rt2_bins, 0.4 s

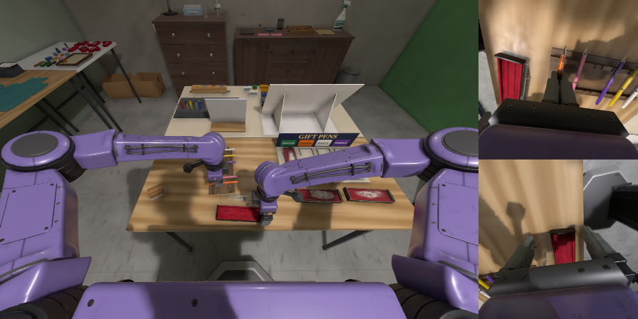R 346 -86 47, 0 0 -100, -100 -2 0, 94. L 449 83 57, 0 0 -100, 100 8 0, 7. Base. Head 0 52. Camera 127 0 613, 62 0 -78, 0 -100 0

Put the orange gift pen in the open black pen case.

0 128 128 128 128 128 128 0 76 110 154 127 127 108 255 128 128 128 128 128
